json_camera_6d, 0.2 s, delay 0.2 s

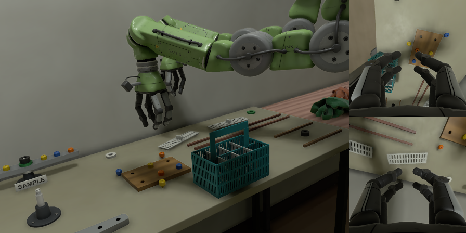R -4 -101 1262, 9 95 29, -66 27 -70, 22, tips 18 -19 147, 18 19 147, -18 19 147, -18 -19 147. L -57 16 907, 12 96 25, -67 -11 74, 29, tips 18 23 147, 18 -22 147, -18 -23 146, -18 23 147. Base. Camera 488, -9 -95 -29
{"right": {"position": [-0.004, -0.101, 1.262], "rotation": [0.744, 0.125, -0.656, -0.662, 0.275, -0.698], "gripper": 0.022, "thumb": [0.018, -0.019, 0.147], "index": [0.018, 0.019, 0.147], "middle": [-0.018, 0.019, 0.147], "ring": [-0.018, -0.019, 0.147]}, "left": {"position": [-0.057, 0.016, 0.907], "rotation": [-0.737, 0.256, -0.625, -0.665, -0.114, 0.738], "gripper": 0.029, "thumb": [0.018, 0.023, 0.147], "index": [0.018, -0.022, 0.147], "middle": [-0.018, -0.023, 0.146], "ring": [-0.018, 0.023, 0.147]}, "base": [0.000, 0.000, 0.000]}

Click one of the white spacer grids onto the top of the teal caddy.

{"right": {"position": [0.003, -0.079, 1.266], "rotation": [0.744, 0.127, -0.656, -0.662, 0.274, -0.698], "gripper": 0.022, "thumb": [0.018, -0.019, 0.147], "index": [0.018, 0.019, 0.147], "middle": [-0.018, 0.019, 0.147], "ring": [-0.018, -0.019, 0.147]}, "left": {"position": [-0.055, 0.015, 0.906], "rotation": [-0.738, 0.255, -0.625, -0.665, -0.116, 0.738], "gripper": 0.029, "thumb": [0.018, 0.022, 0.147], "index": [0.018, -0.022, 0.147], "middle": [-0.018, -0.023, 0.146], "ring": [-0.018, 0.023, 0.146]}, "base": [0.000, 0.000, 0.000]}
